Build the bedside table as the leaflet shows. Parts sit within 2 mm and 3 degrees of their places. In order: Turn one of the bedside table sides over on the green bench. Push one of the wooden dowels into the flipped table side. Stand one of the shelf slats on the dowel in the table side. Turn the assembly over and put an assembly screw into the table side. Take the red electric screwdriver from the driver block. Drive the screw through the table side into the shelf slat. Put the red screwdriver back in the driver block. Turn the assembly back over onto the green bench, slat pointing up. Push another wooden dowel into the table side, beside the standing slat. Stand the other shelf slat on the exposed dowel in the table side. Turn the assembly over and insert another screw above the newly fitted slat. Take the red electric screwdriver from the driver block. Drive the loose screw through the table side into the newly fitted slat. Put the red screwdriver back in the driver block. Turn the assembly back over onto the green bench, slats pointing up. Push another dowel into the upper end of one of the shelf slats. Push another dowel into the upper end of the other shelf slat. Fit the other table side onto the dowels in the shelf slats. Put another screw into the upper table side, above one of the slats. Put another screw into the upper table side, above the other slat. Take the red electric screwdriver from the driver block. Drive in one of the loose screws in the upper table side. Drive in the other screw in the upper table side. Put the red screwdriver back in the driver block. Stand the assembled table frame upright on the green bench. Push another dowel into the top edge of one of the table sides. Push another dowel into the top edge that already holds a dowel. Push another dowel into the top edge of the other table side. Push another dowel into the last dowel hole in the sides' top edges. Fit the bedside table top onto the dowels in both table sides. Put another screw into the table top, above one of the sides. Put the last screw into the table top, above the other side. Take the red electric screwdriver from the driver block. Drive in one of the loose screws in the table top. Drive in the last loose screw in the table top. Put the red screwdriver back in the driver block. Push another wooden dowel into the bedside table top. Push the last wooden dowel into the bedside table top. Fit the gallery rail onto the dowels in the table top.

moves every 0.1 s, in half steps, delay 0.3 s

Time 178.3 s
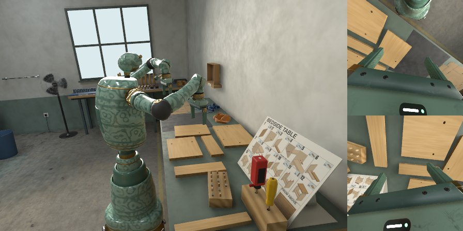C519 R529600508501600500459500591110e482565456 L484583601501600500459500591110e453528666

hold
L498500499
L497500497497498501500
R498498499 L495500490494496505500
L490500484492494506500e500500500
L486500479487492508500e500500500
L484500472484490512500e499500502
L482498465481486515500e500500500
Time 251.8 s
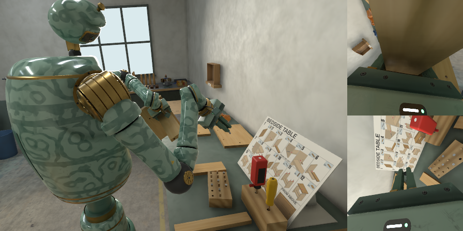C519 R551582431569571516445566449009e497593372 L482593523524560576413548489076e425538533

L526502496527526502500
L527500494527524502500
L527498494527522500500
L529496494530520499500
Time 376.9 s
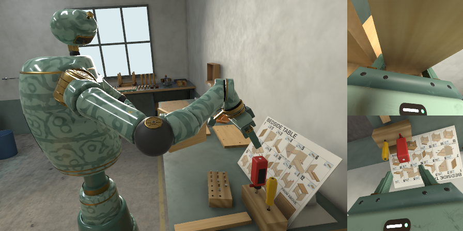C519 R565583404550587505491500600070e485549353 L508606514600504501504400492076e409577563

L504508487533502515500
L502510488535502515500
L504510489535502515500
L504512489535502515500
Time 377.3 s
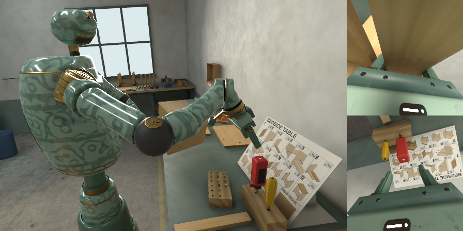C519 R565583404550587505491500600070e485549353 L509611512598517503517406469076e413576562

L503512490535500515500
L501514490535500515500e533494483
L501516490535502515500
L502518492535502515500
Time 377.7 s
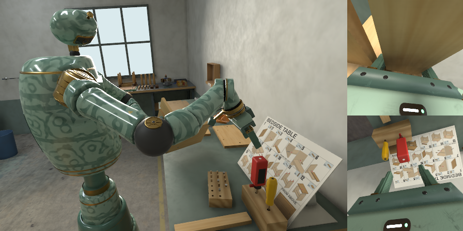C519 R565583404550587505491500600070e485549353 L510615510596527507527418450076e417575560

L502520494535502515500
L499522496535500515500
L497526495534500517500
L497530495534500517500
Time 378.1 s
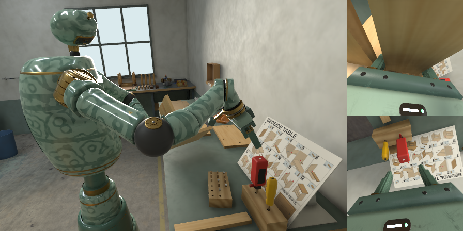C519 R565583404550587505491500600070e485549353 L511620508591537517537439430076e425575555

L499532497535502515500
L497534497537502516500
L496534499536500518500e523506459
L496536499534500517500
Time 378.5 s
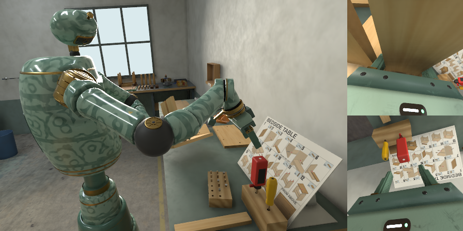C519 R565583404550587505491500600070e485549353 L512628507586544527544463418076e429577548

L496530499529500513500
R498498499 L494524500522500511500
L496508501513500506500
hold
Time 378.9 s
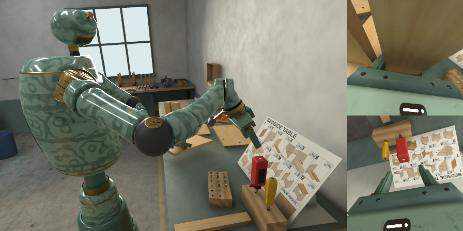C519 R565583404550587505491500600070e485549353 L512635507581546536547487412076e432578541

hold
L496494499504500499500
hold
hold
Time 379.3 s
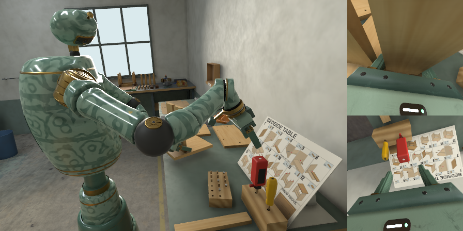C519 R565583404550587505491500600070e485549353 L512639507578547540547497412076e433579538

R496498499
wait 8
L488490524505486497500
L476486551506470495500
L462484576509456497500
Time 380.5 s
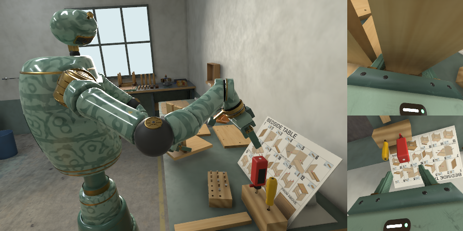C519 R565583404550587505491500600070e485549353 L511640507578547540547497412076e433579537

L453480590511448499500
L450480593508446500500e473522498
L447484595506446502500e475518499
L444486593503444503500e476518497
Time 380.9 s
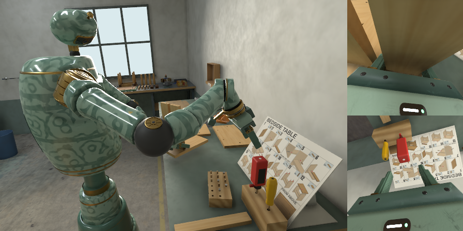C519 R565583404550587505491500600070e485549353 L506637520566544561568497427076e427585537

L440488592501444503500e476520495
L440486590501444504500
L437486589499444504500
L435486587498444506500
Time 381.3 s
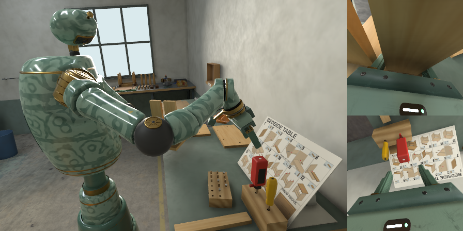C519 R565583404550587505491500600070e485549353 L494635540535544583593497463076e421589537

L434486584498446506500
L444486571498454506500
L456486553499464504500
L475488528501480504500
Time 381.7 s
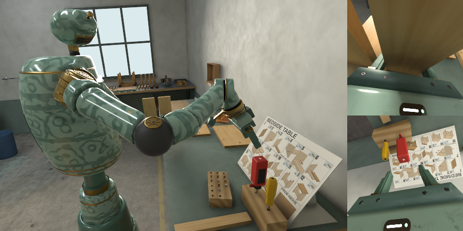C519 R565583404550587505491500600070e485549353 L481633559497548588600497505076e416592536

L489492507
hold
hold
L499494497500500506500
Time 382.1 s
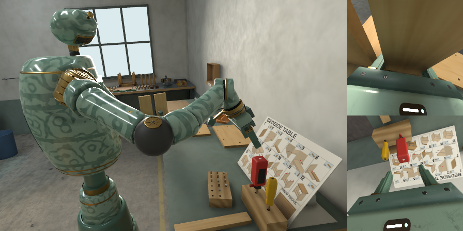C519 R565583404550587505491500600070e485549353 L474632569478550584596497526076e415592536

L499494497501500509500 B501498498
B503489488
B507476471
B510462455
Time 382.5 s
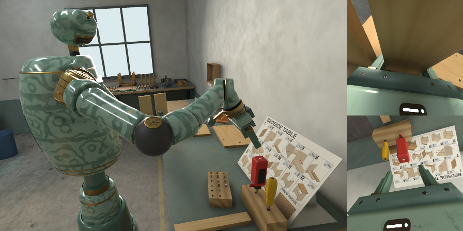C519 R565583404550587505491500600070e485549352 L474632569478549584596498527076e416592536

L504490487 B512453445
B512450442
L497492497501500504500 B512452444
B510460454
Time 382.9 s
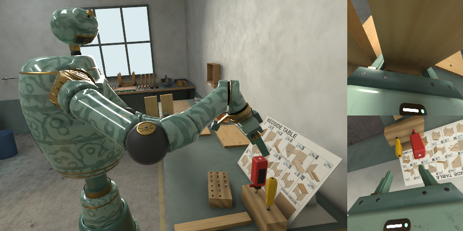C519 R566583377550586499501500600070e481549330 L492632551486549586599499517076e435592520

B507473468
B503488486
hold
hold
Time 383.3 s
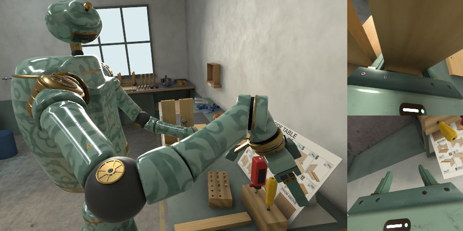C519 R564583333549587492517499599070e473549304 L517631516499548588600500501076e454592498

hold
hold
hold
L498494499503500505500
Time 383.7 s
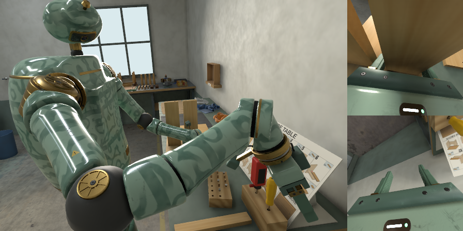C519 R563582332549586491518500598070e473549303 L519632515500549587600499500076e454592498

hold
hold
hold
L497522497
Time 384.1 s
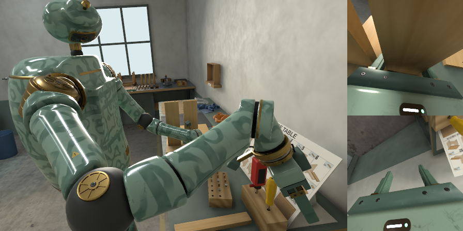C519 R563583331549587491518500598070e473549303 L519632514500548588600500500076e455592498

L496546499
L496534501
hold
hold
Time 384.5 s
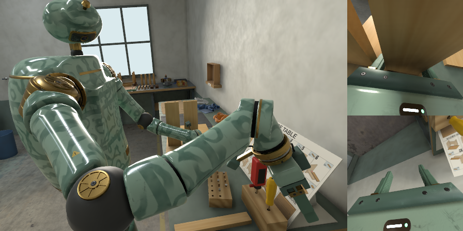C519 R563583331549587491518500598070e473549303 L519636514500548588600500500076e456591497

hold
L499494497503500503500
hold
hold
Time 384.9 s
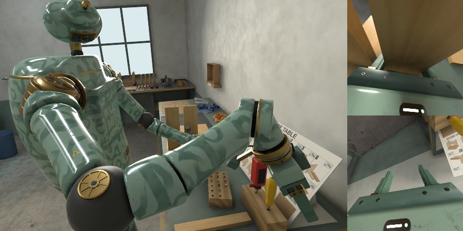C519 R563583331549587491518500598070e473549303 L519639515500548588600500500076e456591497

hold
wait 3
L496502499
L497512497
L499522496
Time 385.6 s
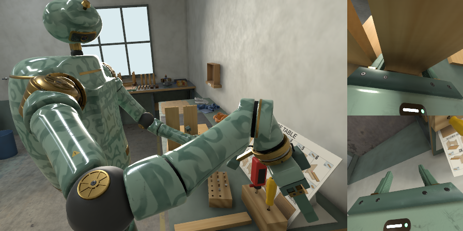C519 R563583331549587491518500598070e473549303 L519639515500548588600500500076e456591497

L499526496
L499526497
L499522497
L497514497502500507500
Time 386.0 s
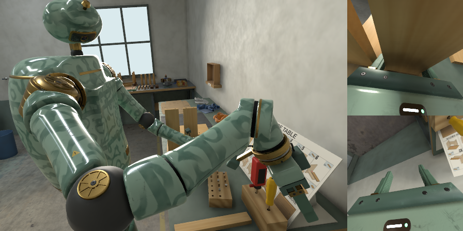C519 R563583331549587491518500598070e473549303 L519644514500548588600499500076e458590495

L496510499499500502510
hold
hold
hold
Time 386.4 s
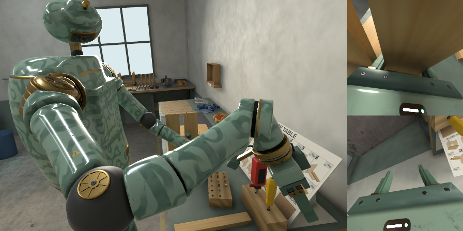C519 R563583331549587491518500598070e473549303 L519649514500548588600500500076e460590492

hold
hold
hold
L499486483
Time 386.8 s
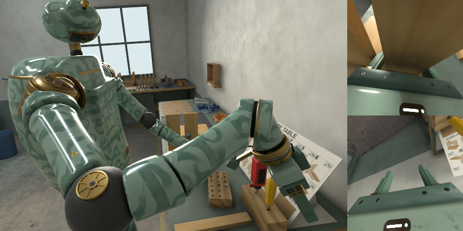C519 R563583331549586491518500598070e473549303 L519649514500548588600500500086e460590492

L501472465
L500460448
L499452437
L507454425497506503500
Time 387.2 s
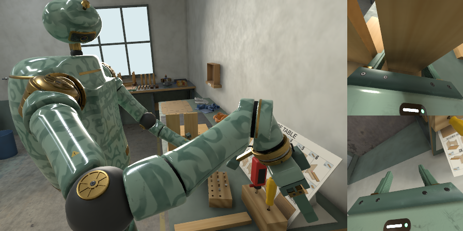C519 R563583331549587491518500598070e473549303 L519647511500548588600500500086e459590491

L514462414490516505460e502500467
L527474401481528509460e509496478
L536482392473540513460e516490482
L538486386471544514473e519486485
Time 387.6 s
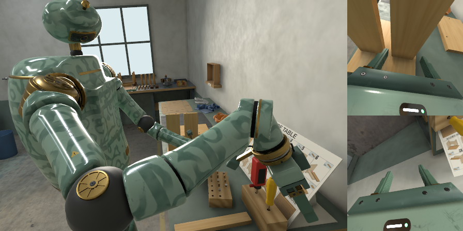C519 R563583331549586491518500598070e473549303 L520638497503550586600502496083e458592485

L536486384469546513500
L531488380468548515500
L527488379466548515500
L523492379466550515500
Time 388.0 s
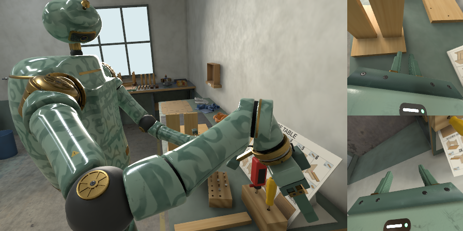C519 R563583331549587491518500598070e473549303 L528634470523569568592507462019e462589480

L516496383468548515500
L510500400473542513500
L507500425478532510500
L502500459486518506500
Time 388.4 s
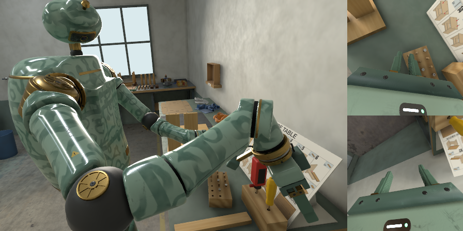C519 R563583331549586491518500598070e473549303 L533633444533585540572505431019e467584476

L500500487
hold
hold
hold
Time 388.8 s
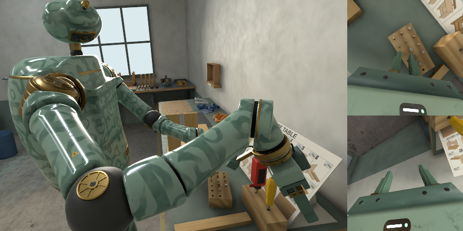C519 R563583331549586491518500598070e473549303 L534633434534590526560500420019e469583475

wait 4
L505524506502500501500
L510546509504500499500
L508546507
L503534503
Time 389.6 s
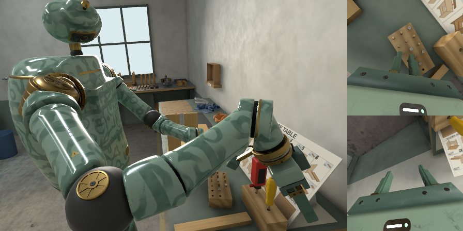C519 R563583331549586491518500598070e473549303 L534633434534591526560500420019e469582475

L499518502
hold
hold
L498498499500500500481
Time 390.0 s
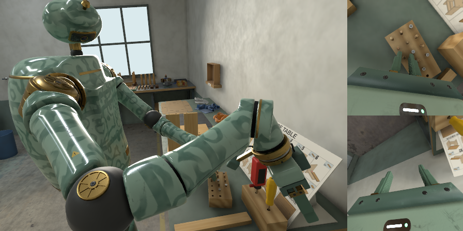C519 R563583331549587491518500598070e473549303 L536642435534590527561501420019e469582473

hold
hold
hold
hold
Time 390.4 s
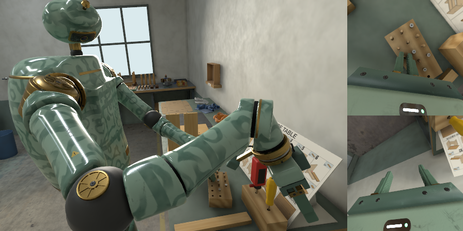C519 R563583331549586491518500598070e473549303 L536643435534590527560501420006e469582473

hold
L500486500
L499466502
L499438502497504503500e508494521
L498416506491508508500
L496414511483518520500
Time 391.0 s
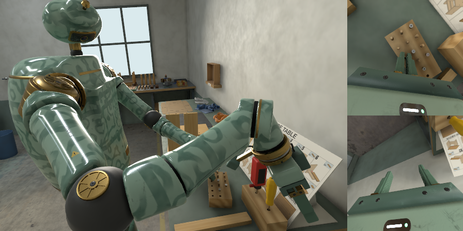C519 R563583331549587491518500598070e473549303 L536639435534590527560501420006e469582474

L492420520475526532500
L484414533479526542500
L476404545488518545500e537456530
L469402558504504533500e553422565
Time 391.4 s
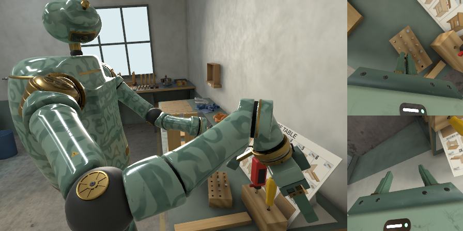C519 R563583331549586491518499598070e473549303 L534622437524596512550499413006e472580482

L463408572517490520500e561384601
L454420586526474510500e551358610
L449430595533462502500e530356597
L448438599535454494500e513360578
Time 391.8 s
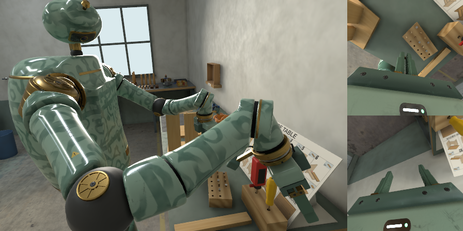C519 R563583331549587491518499598070e473549303 L529604447504599510544507411006e478571490

L447444595534450492500e502370559
L448448593529446488500e490392551
L449454589524444484500e478412552
L451458583517442480500e469426553
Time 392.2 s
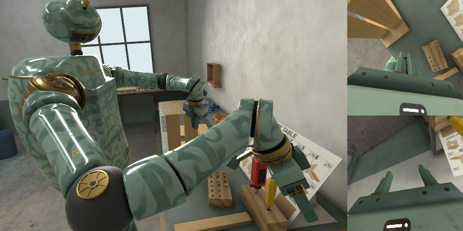C519 R563583331549586491518500598070e473549303 L517588469500594535571525434006e485536514

L450462579511442478500
L453468576505442476500
L457470570501444475500
L464478560499452477500
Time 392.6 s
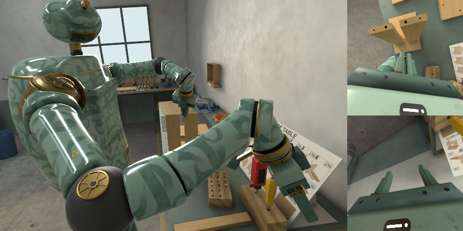C519 R563583331549587491518500598070e473549303 L508580485497589545592520467006e481523523

L474484544497464482500
L484490524497480491500
hold
hold
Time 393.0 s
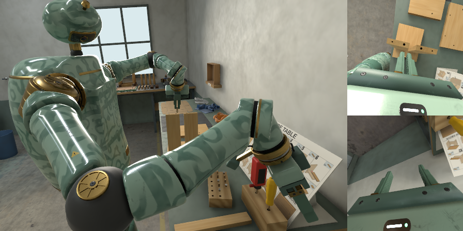C519 R563583331549586491518500598070e473549303 L499574500496590543600502506006e467514538

hold
hold
hold
hold
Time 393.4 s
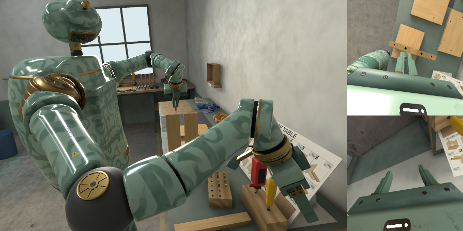C519 R563583331549586491518500598070e473549303 L498574500496591542600501509006e466513539

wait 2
L498504512501500498500
L499510525
L498514533
L499516531
L498518518
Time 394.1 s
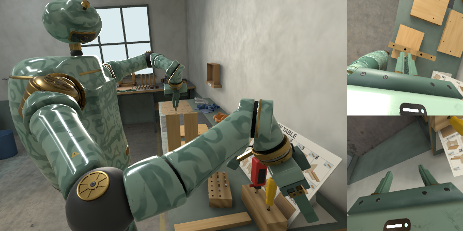C519 R563583331549586491518500598070e473549303 L498575503496591542600500509006e464515541

L500518506
L500516500
L498514499
L498512499
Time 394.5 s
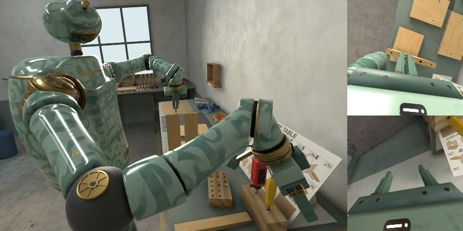C519 R563583331549586491518500598070e473549303 L498579507496591542600500509006e462518544

L500508500501500498500
L500506500
hold
hold
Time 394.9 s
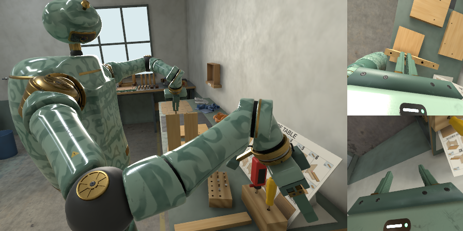C519 R563583331550586491518500598070e473549303 L498581507497590543600499509006e462519544

hold
L500500500
L500500500500500500510
L500500500500500500509
L498496499
L497480501
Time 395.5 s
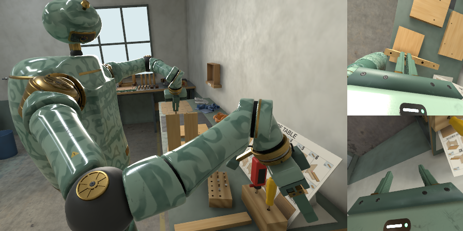C519 R563583331549586491518500598070e473549303 L498582507497590543600499509012e462520544

L499468504e496488501
L499476502
hold
hold
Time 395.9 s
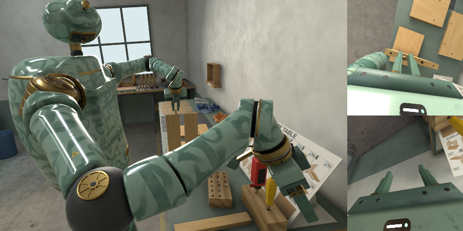C519 R563583331549586491518500598070e473549303 L498579508497590543600499509015e461518544

L500500500500500500485
hold
hold
hold
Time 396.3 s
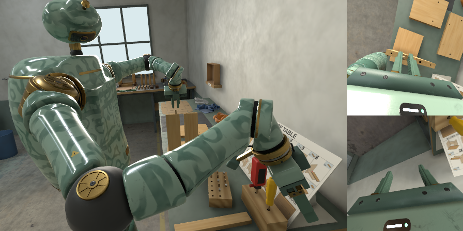C519 R563583331549587491518500598070e473549303 L498577508497590543600499509015e461518544

hold
L498506499
L497512501
L499520502
L499524502
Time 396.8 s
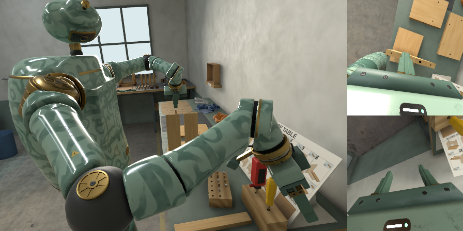C519 R563583331549586491518500598070e473549303 L498577508497590543600499509000e461518544

L497526501
L497530501
L499530502
L499526502
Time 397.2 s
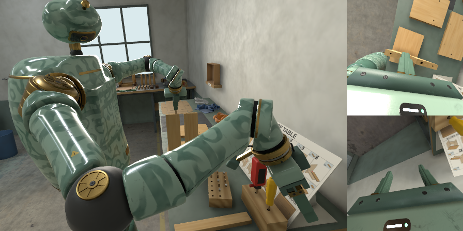C519 R563583331550586491518500598070e473549303 L498581508497590543600499509000e461521544

L499528504
hold
hold
hold
